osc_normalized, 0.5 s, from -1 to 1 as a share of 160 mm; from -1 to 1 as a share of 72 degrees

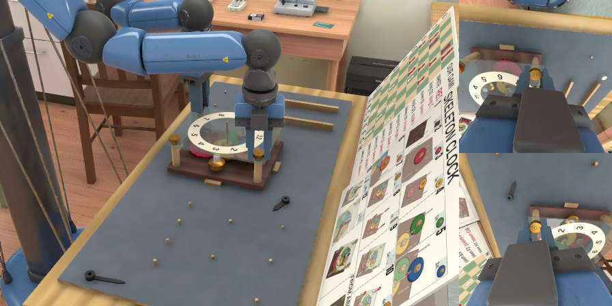R 607 -121 101, 1 1 -100, -97 -25 -1, 23. L 418 33 99, 0 0 -100, 10 99 0, 24. Base. Camera 822 -964 685, -26 79 -56, 95 31 0

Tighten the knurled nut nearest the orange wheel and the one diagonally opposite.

[0.000, 0.000, 0.000, 0.000, 0.000, 0.000, 1.00, -0.003, -0.001, -0.001, -0.001, -0.002, 0.679, 0.17, 0.000, 0.000, 0.000]
